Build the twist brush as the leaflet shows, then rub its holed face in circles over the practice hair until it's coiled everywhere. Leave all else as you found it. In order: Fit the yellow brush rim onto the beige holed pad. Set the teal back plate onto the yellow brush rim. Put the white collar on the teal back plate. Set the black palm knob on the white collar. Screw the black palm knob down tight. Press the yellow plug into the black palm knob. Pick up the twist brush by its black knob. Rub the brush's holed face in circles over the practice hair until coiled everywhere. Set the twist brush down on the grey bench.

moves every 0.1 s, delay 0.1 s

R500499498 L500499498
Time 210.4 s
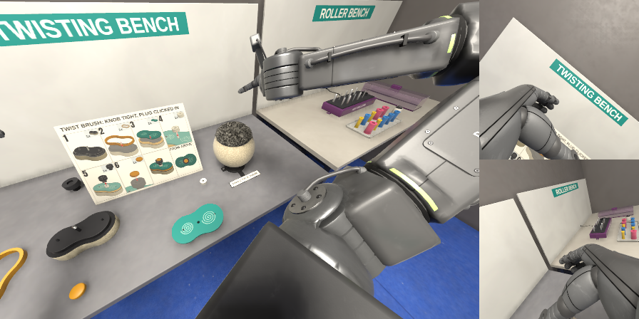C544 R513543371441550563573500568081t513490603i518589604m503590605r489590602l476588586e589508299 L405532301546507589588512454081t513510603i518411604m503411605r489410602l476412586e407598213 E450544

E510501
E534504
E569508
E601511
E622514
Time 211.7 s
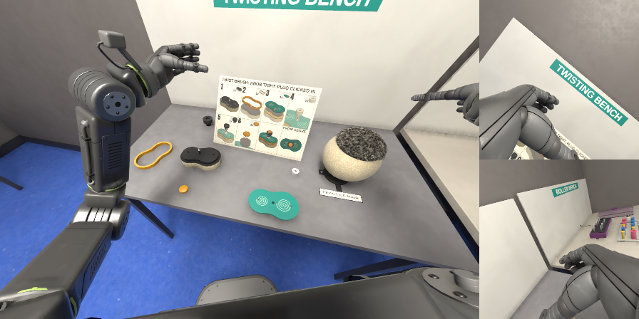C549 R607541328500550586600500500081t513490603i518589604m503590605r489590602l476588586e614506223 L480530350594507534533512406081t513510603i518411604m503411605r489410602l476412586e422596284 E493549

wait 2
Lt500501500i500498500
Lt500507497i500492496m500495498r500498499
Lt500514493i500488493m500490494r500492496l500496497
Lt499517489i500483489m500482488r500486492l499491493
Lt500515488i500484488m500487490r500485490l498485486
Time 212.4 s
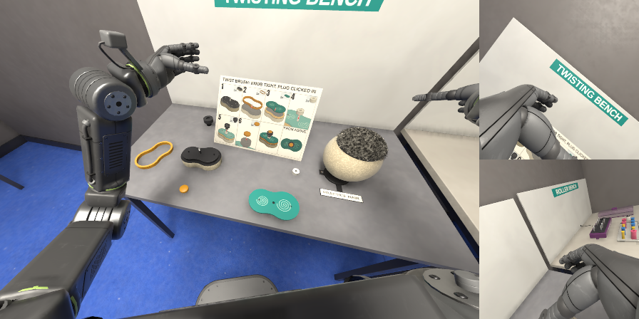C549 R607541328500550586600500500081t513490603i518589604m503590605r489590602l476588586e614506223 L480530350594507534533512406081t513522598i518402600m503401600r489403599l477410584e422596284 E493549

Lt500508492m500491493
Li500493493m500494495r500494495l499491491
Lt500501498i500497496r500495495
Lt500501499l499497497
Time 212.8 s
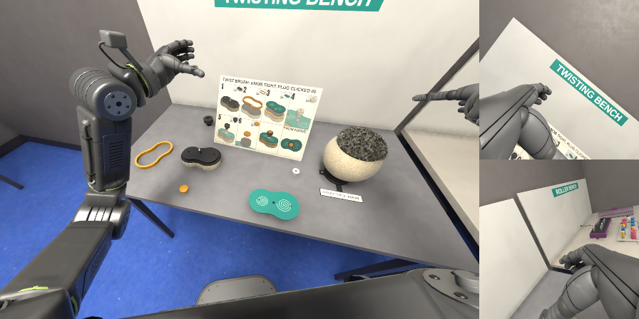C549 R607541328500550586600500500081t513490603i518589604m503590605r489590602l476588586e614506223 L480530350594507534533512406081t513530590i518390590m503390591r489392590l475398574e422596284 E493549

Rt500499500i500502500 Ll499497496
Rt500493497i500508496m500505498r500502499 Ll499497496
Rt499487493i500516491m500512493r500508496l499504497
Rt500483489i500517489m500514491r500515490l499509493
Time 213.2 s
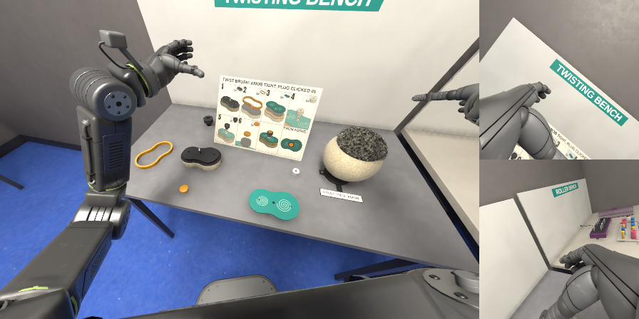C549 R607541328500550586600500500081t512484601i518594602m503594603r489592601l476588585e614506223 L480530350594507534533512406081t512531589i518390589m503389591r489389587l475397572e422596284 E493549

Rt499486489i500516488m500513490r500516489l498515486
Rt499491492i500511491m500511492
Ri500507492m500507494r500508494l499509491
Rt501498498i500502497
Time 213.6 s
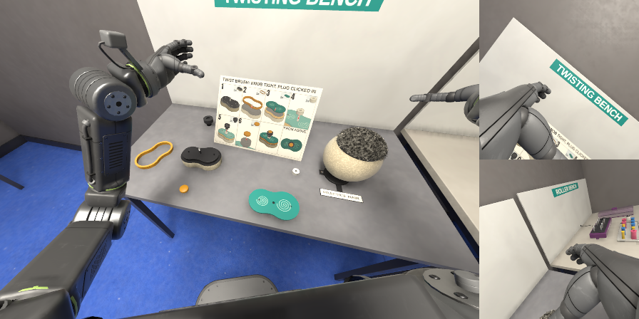C549 R607541328500550586600500500081t511470590i518610591m503609592r489608590l475601575e614506223 L480530350594507534533512406081t512531589i518390589m503389591r489389587l475396571e422596284 E493549

Rl499503496
Rr500501499l499503496
R498501501498498498500l499503496e503503503
R496504505495494496500e508508507
R493508511491489493500e514514512
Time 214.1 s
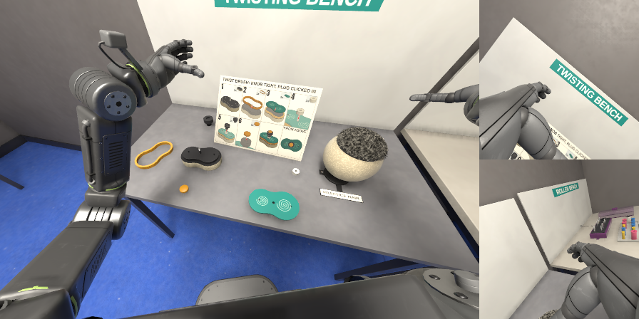C549 R607542328499552585600499502081t513469589i518610590m503610591r489611588l475603572e615507224 L480530351594507534533512406081t512531589i518390589m503389591r489389587l474396571e422596284 E493549

R490511516488483491500e519521517 L500500499
R486515521485478487500e523528522 L500500499
R482518525483473484500e527536527
R478521528482468480500e527543533
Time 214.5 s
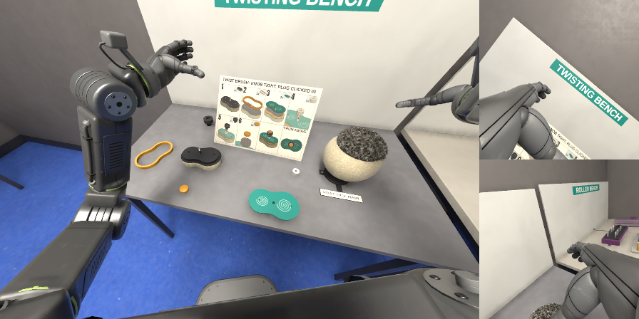C549 R603546334489565575596488524081t513469589i518610590m503610591r489611588l475604572e621515230 L481530351594507534533512406081t512531589i518390589m503389591r489389587l474396571e422596284 E493549

R475523530482464477500e527550538
R472525531482461474500e524555542
R470526532484458472500e519559546
R468526532487456470500e513561548
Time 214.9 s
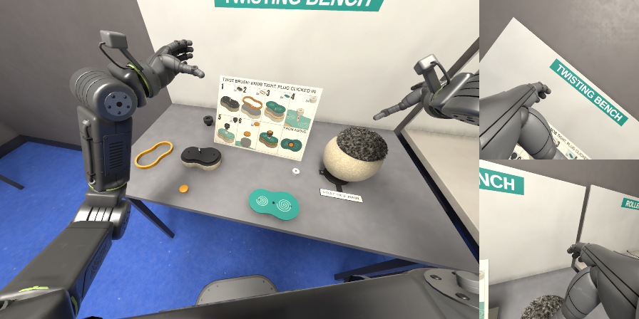C549 R595555343482582555574474563081t513469589i518610590m503610591r489611588l475604572e629530242 L481530350594507534533512406081t512531589i518390589m503389591r489389587l474396571e422596284 E493549

R466526532490455469500e508564549
R465525531494456468500e501563549
R464523529497457468500e494561548
R464521528500460470500e489557546
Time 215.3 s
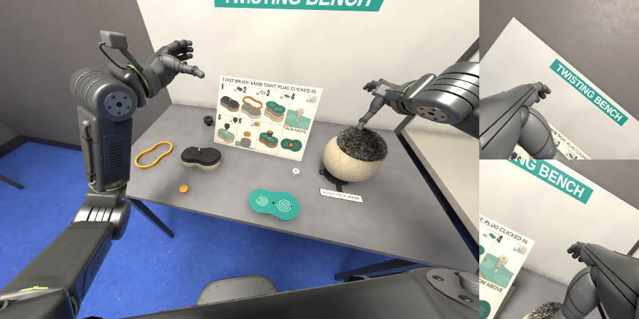C549 R584563353489591539525464590081t513469589i518610590m503610591r489611588l474604571e630550257 L481531350594507534533512406081t512531589i518390589m503389591r489389587l474396571e422596284 E493549

R465518525502463472500e485552542
R468516522504467475500e483546536
R471513519505472479500e483539530
R476511515505477483500e484532524
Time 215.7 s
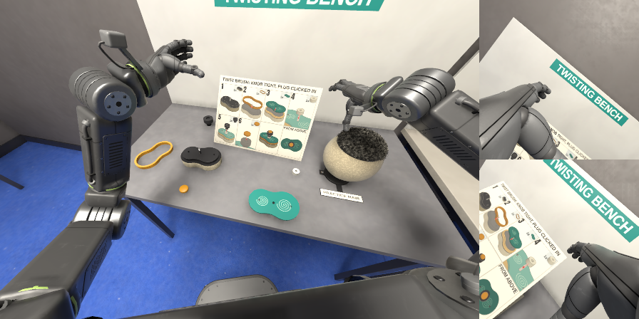C549 R575569360501592540480461590081t513469589i518610590m503610591r489611588l474604571e626565269 L481530350594507534533512406081t512531589i518390589m503389591r489389587l474396571e422596284 E493549

R481507511505483487500e486524519
R487504507504488491500
hold
R496500501
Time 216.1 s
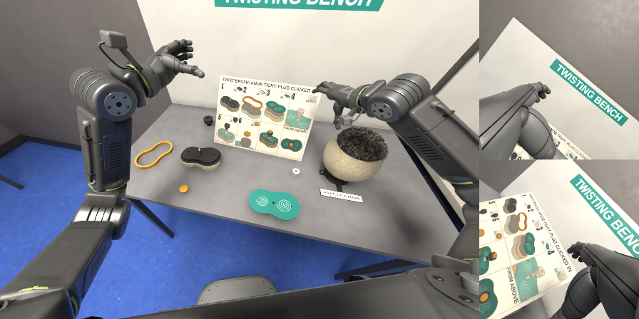C549 R570571364505590544462461584081t513469589i518610590m503610591r489611588l474604571e623571273 L481530350594507534533512406081t512531589i518390589m503389591r489389587l474396571e422596284 E493549

hold
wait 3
R499499498
R499498497
hold
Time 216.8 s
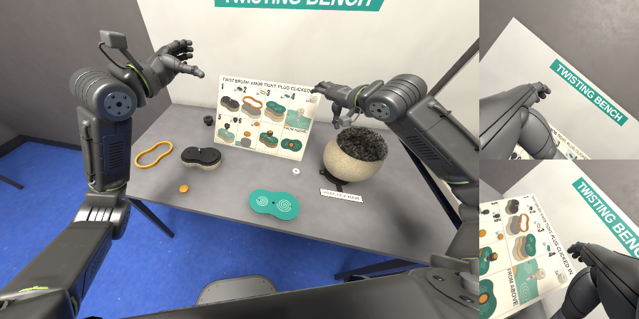C549 R570571364505589545461461583081t513469589i518610590m503610591r489611588l474604571e622571274 L481530350594507534533512406081t512531589i518390589m503389591r489389587l474396571e422596284 E493549

hold
R499499498
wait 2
L494511495506505508500t500496504i500505504m500505504r500505504l502505505
L489523492511510517500t500490508i500510508m500511508r500510508l502510510
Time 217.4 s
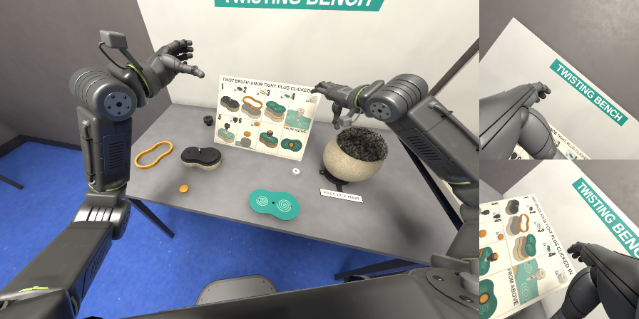C549 R570571364505589545461461583081t513469589i518610590m503610591r489611588l474604571e622571273 L481530350594507534533512406081t512531589i518390590m503389591r489389588l474396571e422596284 E493549

L484535489516514525500t500489509i500511509m500512509r500511509l502511510
L482541488518517529500t500491506i500511508m500512508r500511508l500505504
L481544487520518532500t500495503i500505503m500504503r500505503l499501501
L482545486520518533500t500496502i500505503m500504503r500504503l499499499
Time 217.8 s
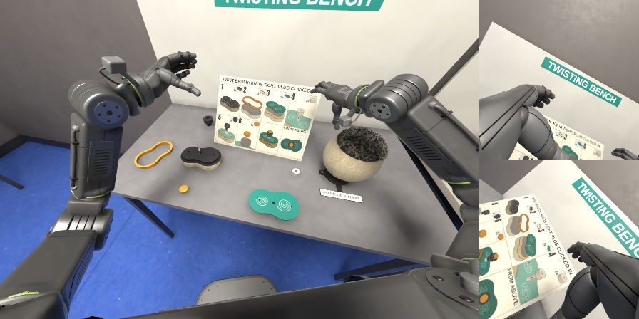C549 R570571364505589545461461583081t513469589i518610590m503610591r489611588l474604571e623571273 L477542347593527523513533407081t513520598i518403599m503403601r489402598l477409583e409596275 E493549

L482545486520518533500t500497502m500501500
L482545486520519533500t500492503i500510504m500506502r500502501
L483545486520519533500t500503498i500501500m500501500
L483545485521519533500t500498500i500501500
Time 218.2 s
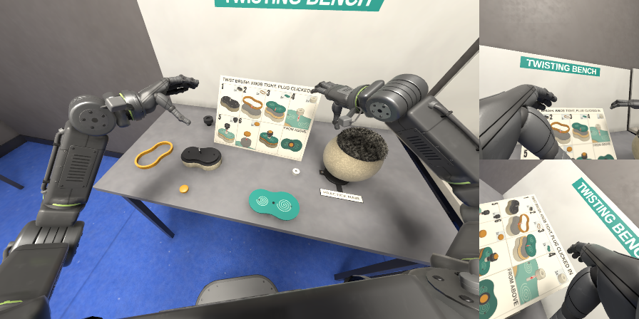C549 R570571364505589545461461583081t513469589i518610590m503610591r489611588l474604571e623571273 L471557343582555514480551416081t512514601i518409603m503407602r489405599l477410584e400594268 E493549

L484545485521519533500t500486503i500505501m500503501
L484546484521519534500t500501499i500498499m500499500
L485547484520519534500t500499500i500499500m500501500
L485547484520519534500t500508498i500494499m500497500l500498499
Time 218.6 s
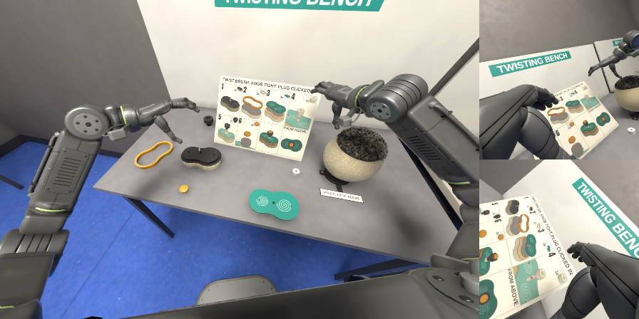C549 R570571364505589545461461583081t513469589i518610590m503610591r489611588l474604571e623571273 L465572338561578515446554436081t512510602i518410602m503407603r489405599l477410584e396593263 E493549

L485547484520519533500i500497499
L485547484520519533500l500498498
L484547483520519533500
L484548483520518534500
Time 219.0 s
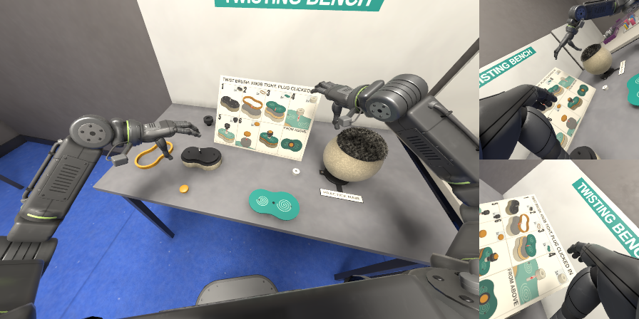C549 R570571364505589545461461583081t513469589i518610590m503610591r489611588l474604571e623571273 L460588334533591524418540460081t512515601i518406601m503405603r489405599l477408583e393592259 E493549

L484549483520518534500
L486546484519517532500
L490533488514513523500
L494518492508508513500
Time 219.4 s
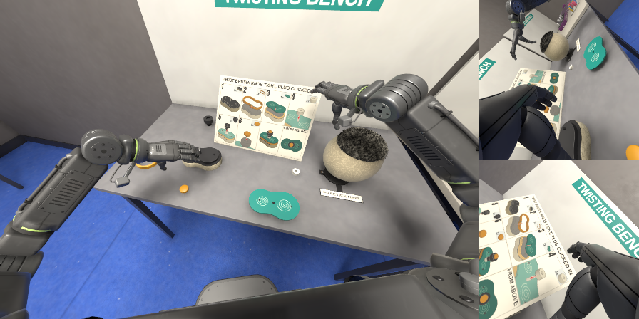C549 R570571364505589545461461583081t513469589i518610590m503610591r489611588l474604571e623571274 L454603330506592540402514483081t512516600i518406601m503405603r489405599l477408582e390591253 E493549

hold
hold
L500500499
hold
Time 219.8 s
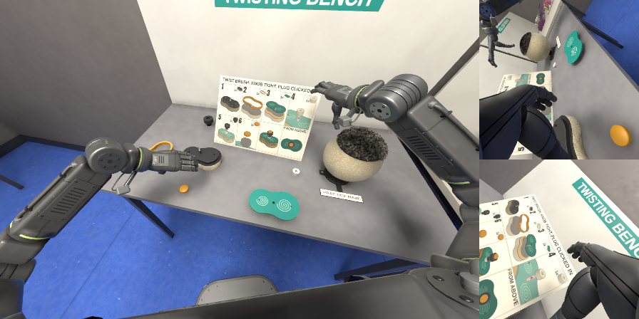C549 R570571364505589545461461583081t513469589i518610590m503610591r489611588l474604571e623571274 L453606329501590544401507489081t512516600i518406601m503405603r489405599l477408582e389591252 E493549

hold
hold
hold
hold
L500499498
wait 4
R500497499 L499497499
R500492499e499495502 L499493499e502496501
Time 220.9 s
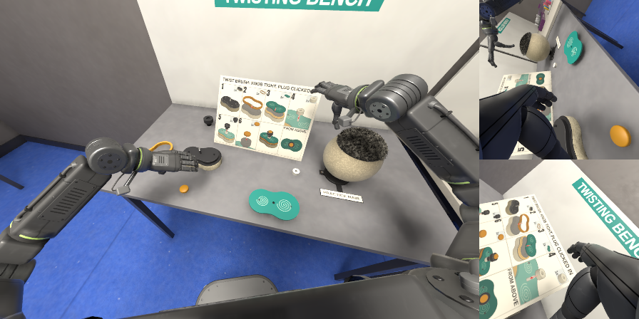C549 R570571364505589545461461583081t513469589i518610590m503610591r489611588l474604571e623571274 L453606328501590544401507489081t512516600i518406601m503405603r489405599l477408582e389591252 E493549

R500486499e499489502 L499487499e502490501
R499480499e499482502 L500480499e502482501
R499475498e499477502 L500475499e501476501
R499469498e498474503 L500469499e501472503
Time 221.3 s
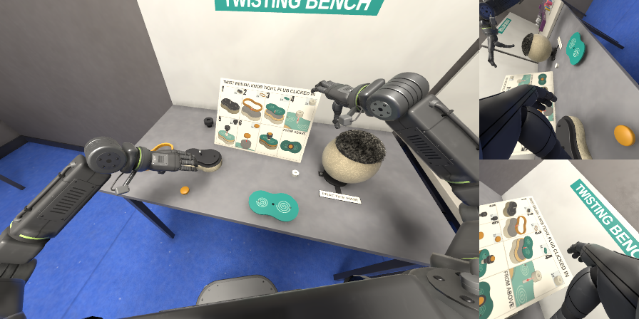C549 R570570364505589545461461583081t513469589i518610590m503610591r489611588l474604571e622571274 L453605328501590544401507489081t512516600i518406601m503405603r489405599l477408582e389591252 E493549

R500467498e498472503 L500467499e501471503
R500467499e498471503 L500467499e501471503
R500469499e499472502 L500469499e501471502
R500470499e499472502 L500470499e501471501
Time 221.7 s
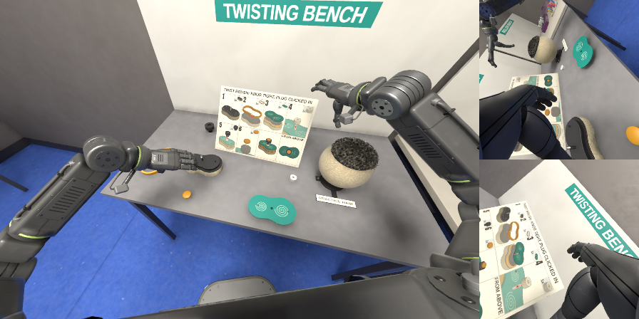C549 R570569364505589545461461583081t513469589i518610590m503610591r489611588l474604571e622571274 L453604328501590544401507489081t512516600i518406601m503405603r489405599l477408582e389591253 E493549

R500470499e499471502 L500470499e501471501
R500470499e499471502 L499470499e501471501
R500471499e499471501 L499471499e500471501
R500472498e499472501 L499472499e500472501
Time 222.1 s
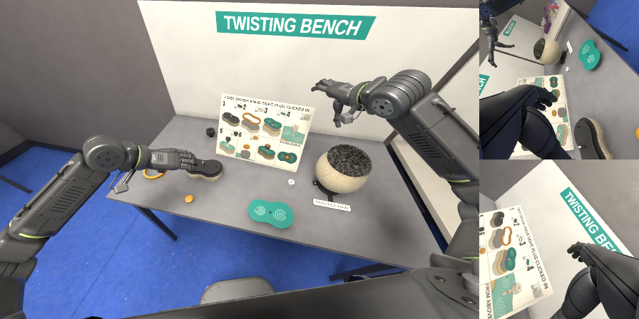C549 R570569364505589544461461583081t513469589i518610590m503610591r489611588l474604571e622571274 L453604329501590544401507489081t512516600i518406601m503405603r489405599l477408582e389591253 E493549

R500472498e499473501 L500473499e501473501
R500471498e499473502 L500472499e501473501
R500471499e499473502 L500472499e501473501
R499472499e499473502 L500472499e501473501
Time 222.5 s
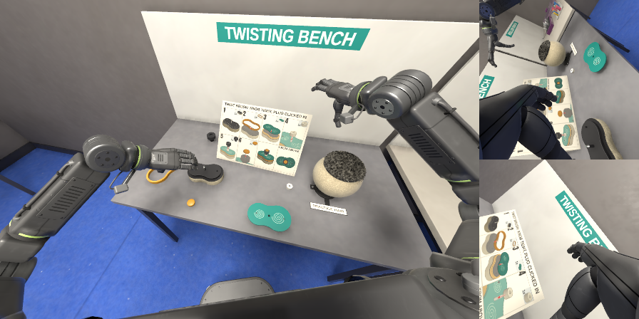C549 R570569364505589545461461583081t513469589i518610590m503610591r489611588l474604571e622571274 L453604329501590544401507489081t512516600i518406601m503405603r489405599l477408582e389591253 E493549

R499472499e499473502 L500472498e501472501
R499472499e499473501 L500473498e501472500
R500470498e499472501 L499471498e500471501
R500472498e499473501 L499472499e501472501
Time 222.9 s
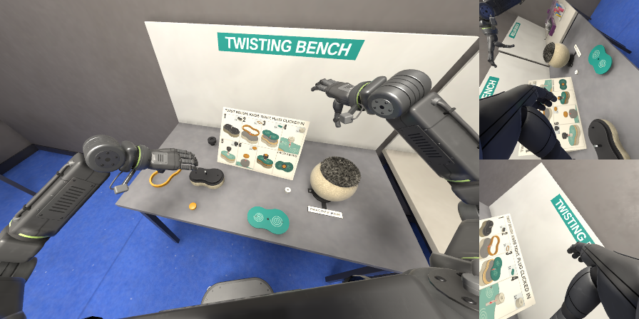C549 R570569364505589545461461583081t513469589i518610590m503610591r489611588l474604571e622572274 L453604328501590544401507489081t512516600i518406601m503405603r489405599l477408582e389592252 E493549

R500471498e499473502 L499471499e501472502
R500472499e499473502 L500472499e501473502
R500473499e499474502 L500473499e501474501
R500473499e499474502 L500473499e501474501
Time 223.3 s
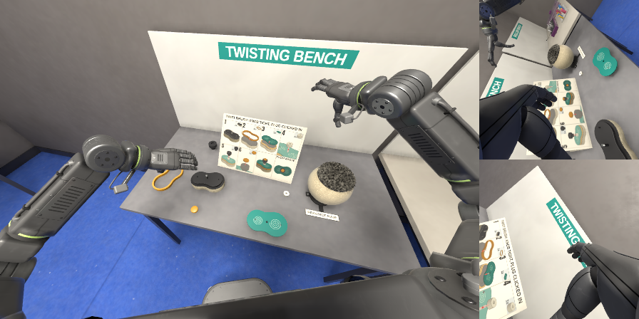C549 R570569364505589544461461583081t513469589i518610590m503610591r489611588l474604571e622571274 L453604328501590544401507489081t512516600i518406601m503405603r489405599l477408582e389591253 E493549

R500473498e499474501 L500473499e501474501
R500473498e499474501 L500473499e501473501
R500475498e499474500 L500475498e501473500
R500479499e500475499 L500479498e501475498
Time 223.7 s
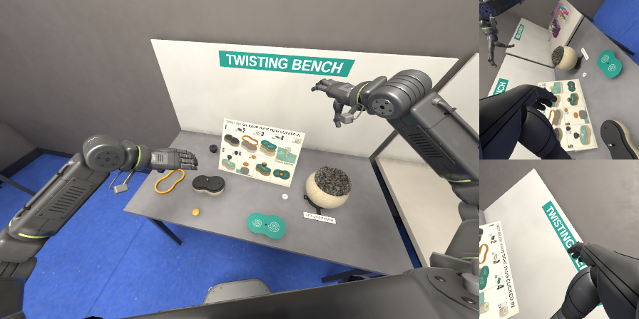C549 R570569364505589545461461583081t513469589i518610590m503610591r489611588l474604571e622571274 L453604328501590544401507489081t512516600i518406601m503405603r489405599l477408582e389591253 E493549

R499485499e500481500 L499485498e501481498
hold
hold
L500498499
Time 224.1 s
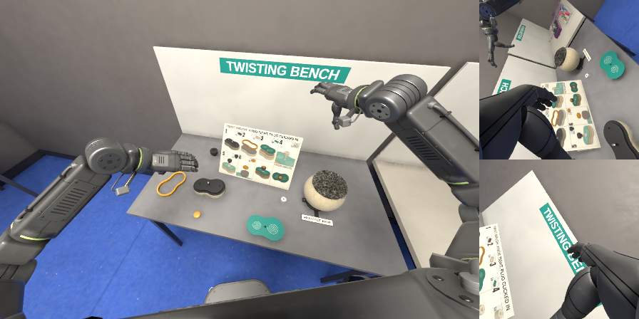C549 R570571364505589545461461583081t513469589i518610590m503610591r489611588l474604571e622571274 L453606328501590544401507489081t512516600i518406601m503405603r489405599l477408582e389591252 E493549

R500498498
hold
hold
hold
hold
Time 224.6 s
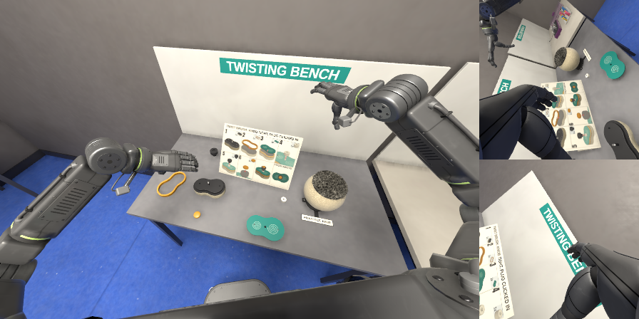C549 R570571364505589545461461583081t513469589i518610590m503610591r489611588l474604571e623571273 L453606328501590544401507489081t512516600i518406601m503405603r489405599l477408582e389591252 E493549

R500499499 B503505496
B508515490
B514526481
L494501501 B520536475
B525545468
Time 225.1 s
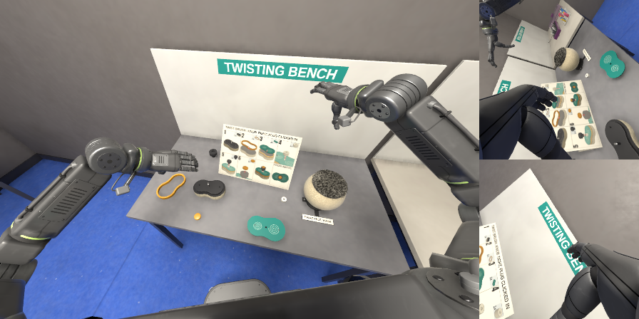C549 R569571364504589545461460583081t513469589i518610590m503610591r489611588l474604571e618572275 L452606329501590544401506489081t512516600i518406601m503405603r489405599l477408582e385591255 E493549

B530552464
B533556460
B534559458
B534560457
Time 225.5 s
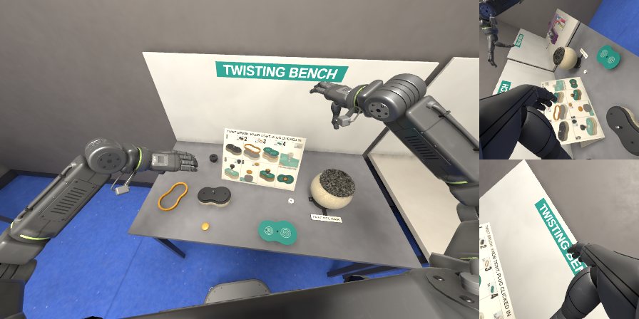C549 R570571364505589545461461583081t513469589i518610590m503610591r489611588l474604571e620571273 L453606329501590544401507489081t512516600i518406601m503405603r489405599l477408582e387591256 E493549

B534559457
B532555460
B529550464
B524543470
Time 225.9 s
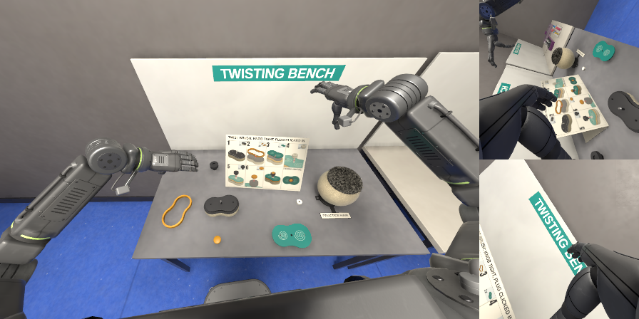C549 R570571364505589545461461583081t513469589i518610590m503610591r489611588l474604571e621571273 L454606328501590544401507489081t512516600i518406601m503405603r489405599l477408582e388591254 E493549

B519534476
B513524483
B508513490
hold
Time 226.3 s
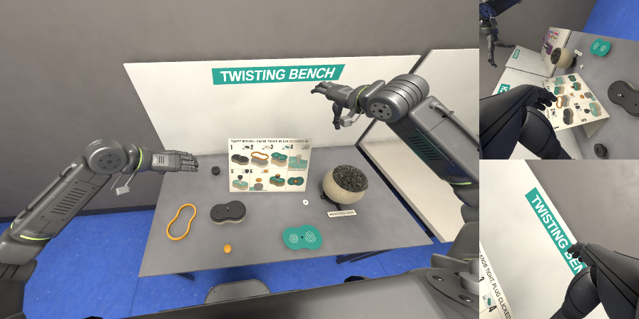C549 R570571363505589545461461583081t513469589i518610590m503610591r489611588l474604571e624571272 L454606328501590544401507489081t512516600i518406601m503405603r489405599l477408582e391591252 E493549

hold
hold
hold
hold
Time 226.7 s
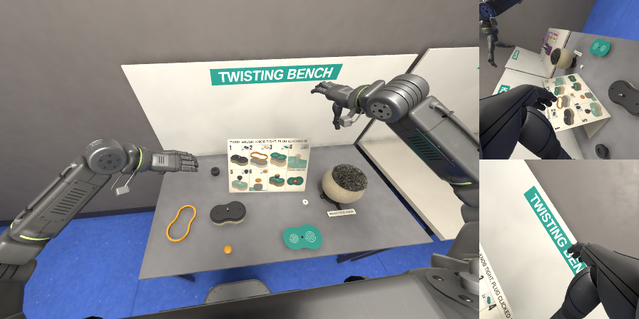C549 R570571364505589545461460583081t513469589i518610590m503610591r489611588l474604571e622571274 L453606328501590544401507489081t512516600i518406601m503405603r489405599l477408582e389591252 E493549

hold
hold
hold
hold
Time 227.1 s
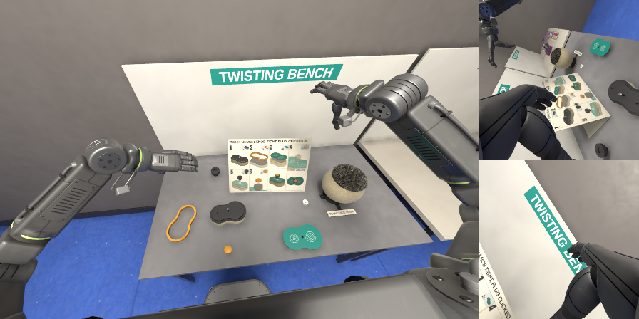C549 R570571364505589545461461583081t513469589i518610590m503610591r489611588l474604571e623571273 L453606328501590544401507489081t512516600i518406601m503405603r489405599l477408582e390591252 E493549

R501513491t500502502i500497502m500498502r500497503l501497504 L496512496498502501500
R501528485t500504504i500494504m500495504r500495504l502495505 L490526494495504501500
R502546476499500499500t500504504i500495504r500494504l502495505 L484542491492507502500
R503556470t500503503i500496504m500495504r500494504l501497503 L481551489491509502500
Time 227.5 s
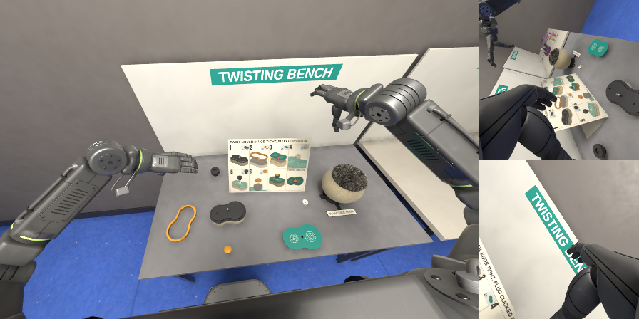C549 R570576362505589545461461583081t513471592i518606592m503607593r489608591l476601575e625570268 L452610328502591541401506491081t512516600i518406601m503405603r489405599l477408582e389592250 E493549

R503562467499500499500t500502502i500497503m500496504r500495504 L479558488490510503500
R503565465499500499500t500502501i500496503m500496503 L479561488489511503500
R502567465499500499500t500503501 L480563489489511503500
R502568464t500502501m500499500 L481563489489511503500e507509503
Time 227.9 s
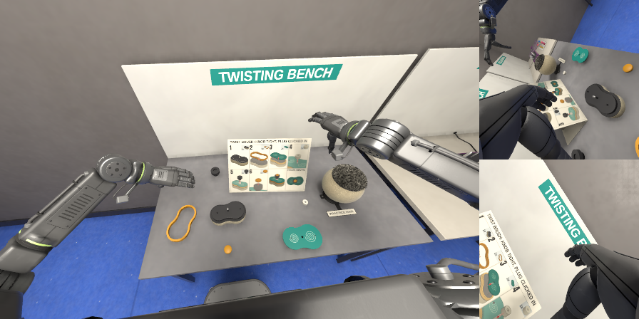C549 R571595353506589544461461584081t513474594i517602596m503602598r489602595l476599577e630560258 L446628324503595531400503501081t512516600i518406601m503405603r489405599l477408582e390595248 E493549

R502568464498499499500t500506503i500495502m500498501 L482564490489511503500e508507508
R502567463498499499500t500499500i501500500m500500501 L482564491489510504500e508504513
R503567463t500502501i500498501m500499501 L484565491489510504500e511505518
R503567464499500499500t500499500i500502499m500501500 L486565491489510503500e515506523
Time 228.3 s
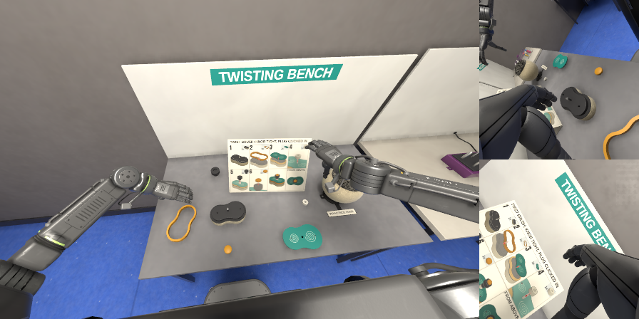C549 R572616342507590543460463584081t513477596i518599598m503601598r489602595l476599577e631557257 L440649321503598518401501513081t512516600i518406601m503405603r489405599l477408582e393597250 E493549

R504567464499500499500 L488564493489510503500e520508527
R504566465499500498500 L490561494489510503500e524509530
R504565465e494543479 L493555496491509503500e526509531
R503559468 L495546497492508503500
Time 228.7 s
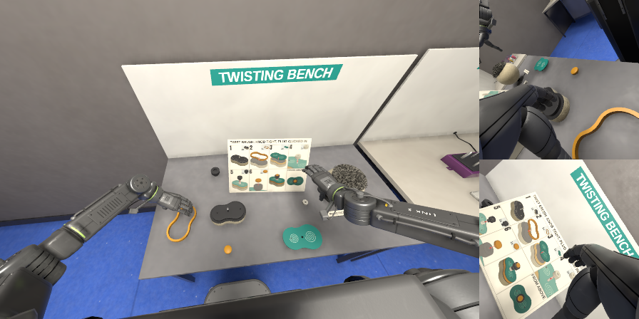C549 R574638331508590542460464584081t513478597i518601597m503602598r489602595l476599577e630570251 L436670319502600506403501524081t512516600i518406601m503405603r489405599l477408582e399600259 E493549

R502542477499500499500 L497530498
R501523486
L499505499
R499502497
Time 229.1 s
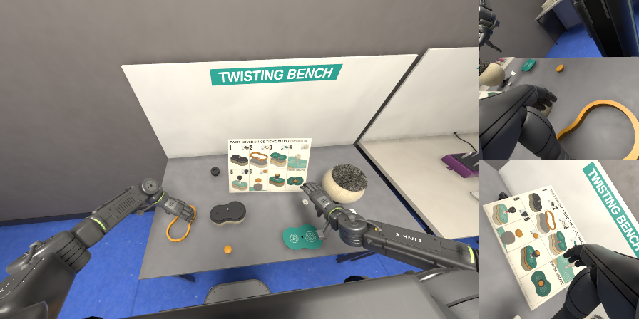C549 R574651325509590542460465585081t513478597i518601597m503602598r489602595l476599577e628577247 L435679318500600500404500529081t512516600i518406601m503405603r489405599l477408582e404601263 E493549

hold
hold
L500503490
L499506480
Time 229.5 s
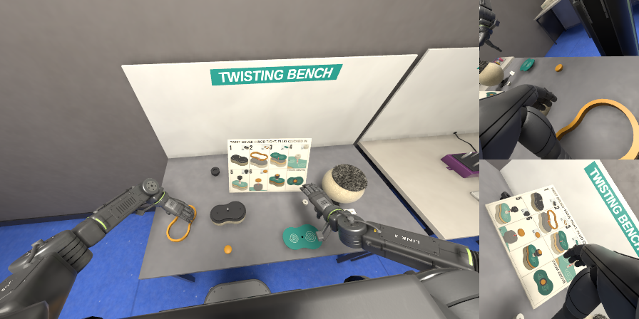C549 R574651324509591541460465585081t513478597i518601597m503602598r489602595l476599577e628577247 L435679318500600500404500529081t512516600i518406601m503405603r489405599l477408582e404602263 E493549

L498510468
L497511460
L497512456
L497512458500499500500
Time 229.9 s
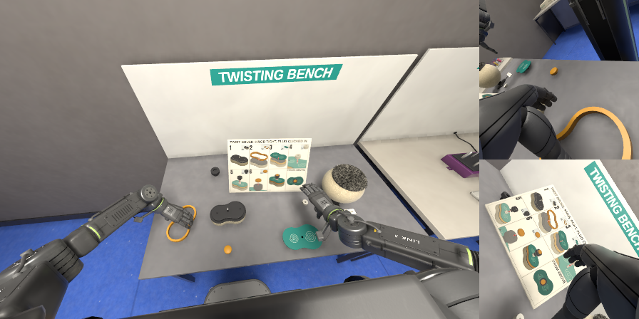C549 R574651324509591541460465585081t513478597i518601597m503602598r489602595l476599577e628577247 L435682309500600500404500529081t512516600i518406601m503405603r489405599l477408582e399602255 E493549

L498509469
hold
hold
hold
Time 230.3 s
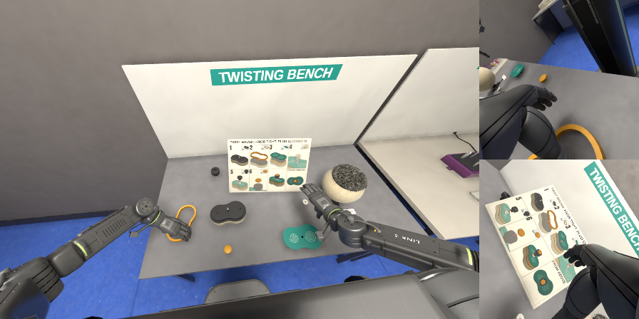C549 R574651325509591541460465585081t513478597i518601597m503602598r489602595l476599577e628577247 L434685300500600500404500528081t512516600i518406601m503405603r489405599l477408582e396602250 E493549

hold
hold
hold
B503498499
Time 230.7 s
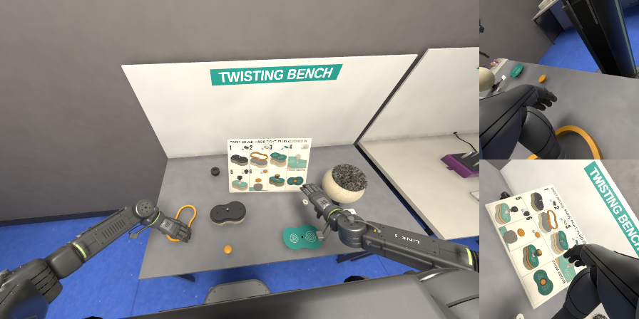C549 R574651325509591541460465585081t513478597i518601597m503602598r489602595l476599577e628577247 L434685300500600500404500528081t512516600i518406601m503405603r489405599l477408582e396602249 E493549

B507496498
B508496498
hold
hold
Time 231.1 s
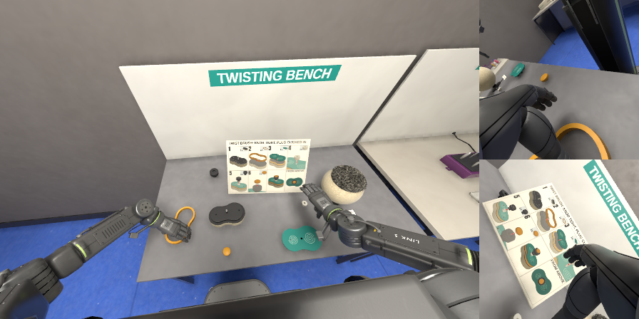C549 R574651324509591541460466585081t513478597i518601597m503602598r489602595l476599577e628577246 L434685299500600500404500528081t512516600i518406601m503405603r489405599l477408582e396602249 E493549

hold
hold
hold
hold
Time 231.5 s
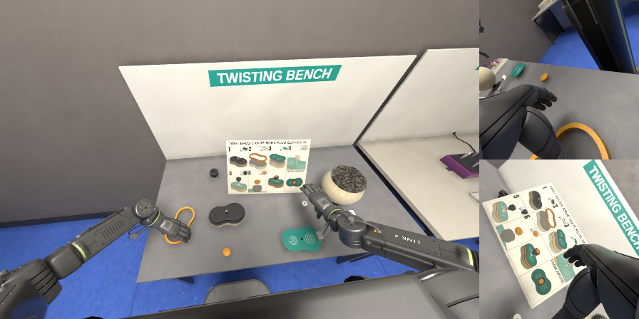C549 R574651325509590542460465585081t513478597i518601597m503602598r489602595l476599577e628577248 L435685300500600500404500528081t512516600i518406601m503405603r489405599l477408582e397602250 E493549

hold
R497508489496502501500 L499497510
R494516476492505503500 L497495520
R491527464486508504500 L496494532
